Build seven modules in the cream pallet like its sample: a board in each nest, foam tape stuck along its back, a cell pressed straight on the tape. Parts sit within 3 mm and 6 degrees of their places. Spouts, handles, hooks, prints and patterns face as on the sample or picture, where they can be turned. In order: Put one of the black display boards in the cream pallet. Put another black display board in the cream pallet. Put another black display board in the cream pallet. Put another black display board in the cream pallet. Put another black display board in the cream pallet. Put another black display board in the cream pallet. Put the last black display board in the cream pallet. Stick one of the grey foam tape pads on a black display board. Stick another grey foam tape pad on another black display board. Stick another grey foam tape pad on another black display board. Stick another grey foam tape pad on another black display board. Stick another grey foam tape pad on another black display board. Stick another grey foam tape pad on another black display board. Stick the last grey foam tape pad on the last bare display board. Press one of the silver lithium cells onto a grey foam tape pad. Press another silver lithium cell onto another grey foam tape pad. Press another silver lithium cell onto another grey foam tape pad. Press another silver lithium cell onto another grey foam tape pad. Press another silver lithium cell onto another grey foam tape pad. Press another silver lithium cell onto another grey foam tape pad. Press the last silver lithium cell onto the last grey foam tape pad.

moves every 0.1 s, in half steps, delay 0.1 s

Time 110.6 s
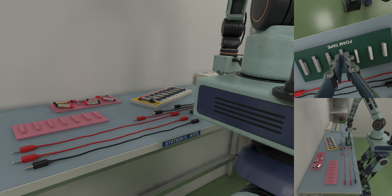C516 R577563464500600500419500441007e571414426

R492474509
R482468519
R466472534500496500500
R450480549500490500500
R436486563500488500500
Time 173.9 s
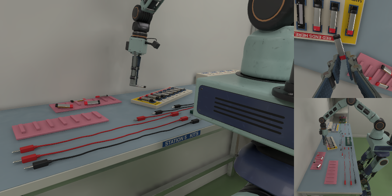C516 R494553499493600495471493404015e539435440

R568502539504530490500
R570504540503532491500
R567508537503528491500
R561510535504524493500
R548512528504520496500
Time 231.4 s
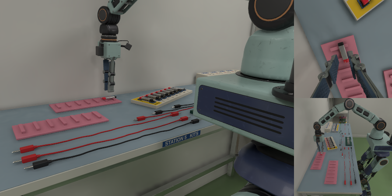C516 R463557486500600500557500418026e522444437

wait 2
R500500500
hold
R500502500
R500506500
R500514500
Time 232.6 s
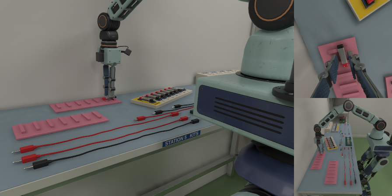C516 R463564485500600500559500419026e521447438

R500508500
hold
hold
R499500499500500500486
hold
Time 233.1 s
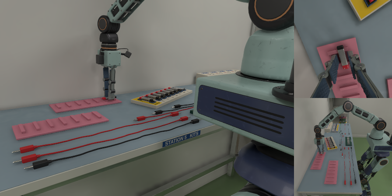C516 R463565485500600500559500419026e520448438

R500500500
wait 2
R500500500500500500496
R500498500
R500492500
R501484501
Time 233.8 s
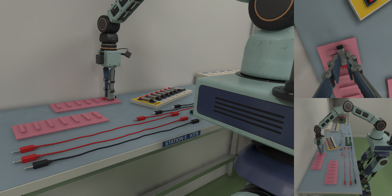C516 R463565485500600500559500419015e520447438

R509474506500502500500
R520466514500504500500
R543466528500512500500
R563474542500522500500
R577480553499530501500
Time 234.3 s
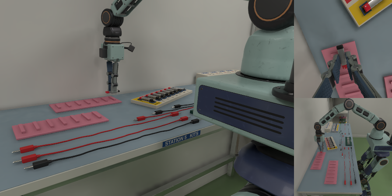C516 R470557490500600501553500416015e526442438

R581484557499536499500
R580488556499536499500
R577492553500536500500
R576494551501536499500
R573496552501536499500
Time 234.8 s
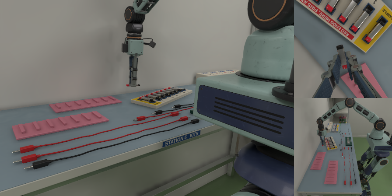C516 R492554504500600500523500403015e537440443

R573498552500536500500
R571498550500536500500
R571498550500536500500
R573500552501538499500
R574500550501536499500
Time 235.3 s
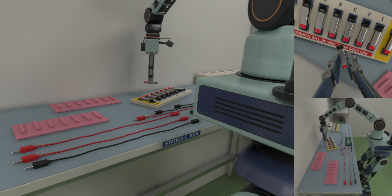C516 R511553518500600500489500401015e544443447

R576502551500536500500
R578504554500536500500
R580504556500536500500
R573506552500532500500
R567508546501526499500
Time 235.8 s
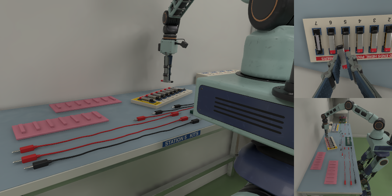C516 R533554532500600500456500410015e553452454

R553512538501520499500
R540512528501514499500
R524514515501508499500
R510512507501504501500
R501508501
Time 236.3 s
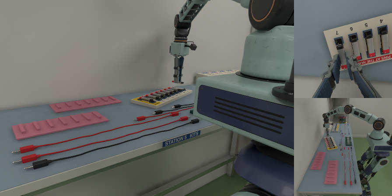C516 R544557539500600500443500418015e556460457

R500504500500500500500
hold
hold
R500504500
R500510500
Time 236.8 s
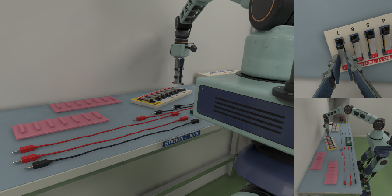C516 R544558539500600500443500418015e556460457

R499516499
R499520499
R500520500
R500516500
R500510500
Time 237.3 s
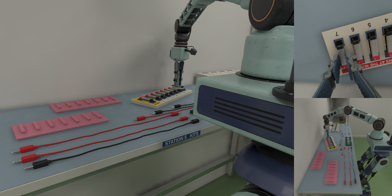C516 R544563539500600500443500418015e556462458

R500504500
R500502500
R500500500500500500511
hold
hold
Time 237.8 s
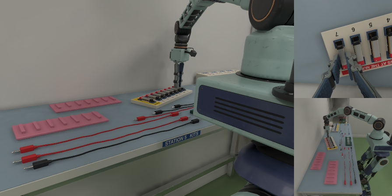C516 R544563539500600500443500418026e556463458

hold
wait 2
R500498500
R500488500
R500478500
R500480500
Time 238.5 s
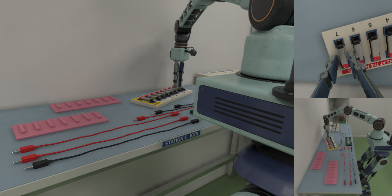C516 R544560539500600500443500418026e556461457

hold
hold
R500500500500500500473
hold
hold
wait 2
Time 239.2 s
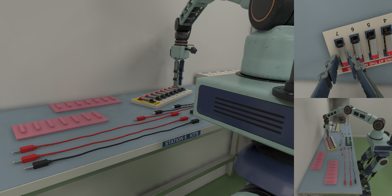C516 R544560539500600500443500418016e556461457

hold
hold
hold
hold
R500502500
R500506500
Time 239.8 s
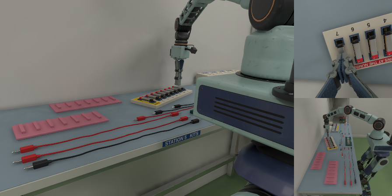C516 R544560539500600500443500418000e556461457

R500510500
R500512500
R500512500
R500510500
R500508500
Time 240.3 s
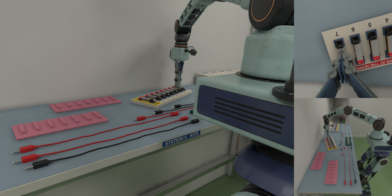C516 R544562539500600500443500418000e556462458

hold
hold
R500500500
R500492500
R500472500
R499452499
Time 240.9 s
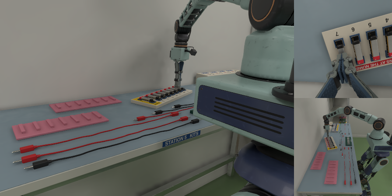C516 R544560539500600500443500418000e556461457

R496434493
R493424485500500500540
R488418469500500500540
R484418454499500499540
R480432444499500499540
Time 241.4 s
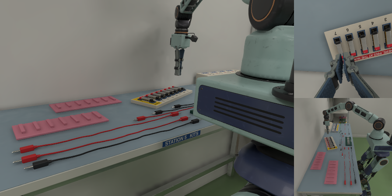C516 R541540533500600501443501418023e556443450

R480452441497500500540
R481474448499500501540
R483488458499500501540
R488498472499500499540
R496504487499500499540
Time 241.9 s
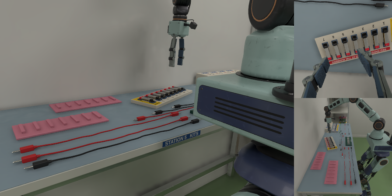C516 R536532520500600501443501418095e554430441

R500506497499500501540
R501504499499500501529
hold
R500500500
hold
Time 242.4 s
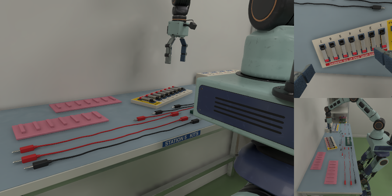C516 R536533520500600500443500418138e555430441

hold
hold
hold
hold
hold
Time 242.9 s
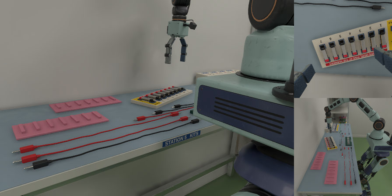C516 R536533520500600500443500418138e555430441

hold
hold
hold
hold
hold
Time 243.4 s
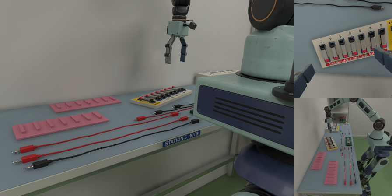C516 R536533520500600500443500418138e555430441

done
